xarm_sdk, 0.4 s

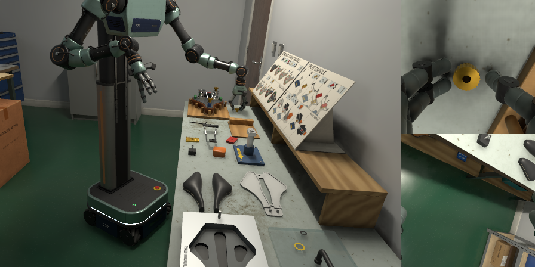R 380 -300 208, 55 -11 -83, 68 -51 52, 126, tips 0 -75 146, 12 74 147, -12 74 147. L 530 411 22, 0 0 -100, -71 -71 0, 35, tips 0 27 145, 12 -25 147, -12 -25 147. Base. Camera 1164 -1299 557, -42 83 -38, 87 49 9
right.set_servo_cartesian([379.7, -300.4, 207.6, 147.7, -12.2, 60.7])
right.set_gripper_position(850)
right.move_thumb(0.0, -74.9, 145.6)
right.move_index(11.5, 73.7, 146.7)
right.move_middle(-11.5, 73.7, 146.7)
left.set_servo_cartesian([530.0, 411.1, 21.7, 179.9, 0.0, -45.0])
left.set_gripper_position(235)
left.move_thumb(0.0, 26.6, 145.3)
left.move_index(11.5, -25.3, 146.9)
left.move_middle(-11.5, -25.3, 146.6)
base.move(0.0, 0.0, 0.0)

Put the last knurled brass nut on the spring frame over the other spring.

right.set_servo_cartesian([379.4, -300.3, 207.7, 147.7, -12.2, 60.7])
right.move_index(11.5, 73.6, 146.8)
right.move_middle(-11.5, 73.6, 146.8)
left.set_servo_cartesian([530.1, 411.3, 21.9, 180.0, 0.0, -45.0])
left.set_gripper_position(167)
left.move_thumb(0.0, 21.7, 145.3)
left.move_index(11.5, -18.8, 146.9)
left.move_middle(-11.5, -20.8, 146.6)
